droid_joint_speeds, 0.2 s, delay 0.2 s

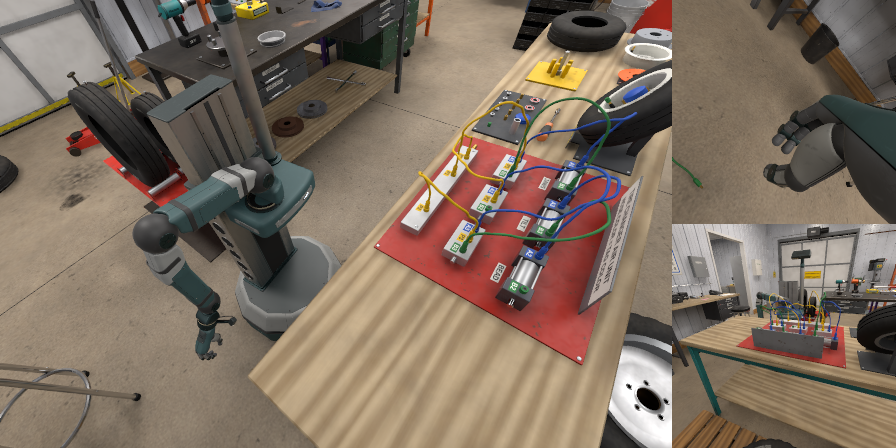R joints 90 71 111 -34 -3, 69 -451 440, -3 9 -100, 3 -100 -9, 24, tips 15 27 124, 24 66 125, 6 66 125. Torso joints 453. Base. Camera 713 -445 1570, -39 49 -78, 84 54 -8

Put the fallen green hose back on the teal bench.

[0.00, 0.06, -0.05, -0.01, 0.00, 0.75, 0.000, 0.000, 0.000, 0.000, 0.000, 0.000, 0.000, 0.000, 0.000, -0.001, 0.000, 0.000, 0.00]
